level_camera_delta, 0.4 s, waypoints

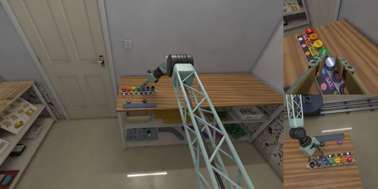R 19 794 1155, -51 78 37, 59 0 81, 42. Camera 870, 0 62 78, 100 0 0

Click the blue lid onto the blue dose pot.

R499509500496501494490
